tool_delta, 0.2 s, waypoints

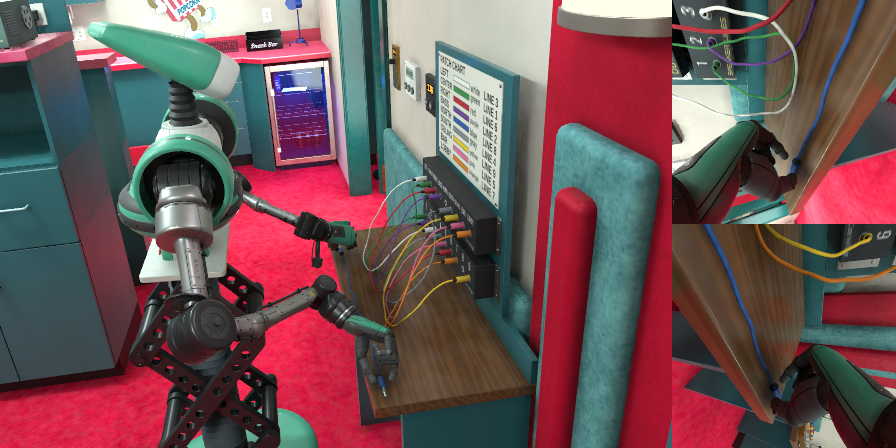R 35 820 1011, 9 69 -71, 99 1 14, 12, tips 15 28 124, 15 66 125, 7 43 74, -10 40 66, -21 39 60. L -42 817 1616, -7 69 72, -100 0 -10, 12, tips 15 -28 125, 15 -65 125, 7 -44 75, -10 -40 66, -22 -39 60. Base. Camera 1638, -3 41 91, 100 8 0

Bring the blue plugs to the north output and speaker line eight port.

R504497504499500500501t500500500i499500500m500500500r500500500l500499500 L506501506500500500499t500500500i501501500m500500500r500500500l500500500 B500500500
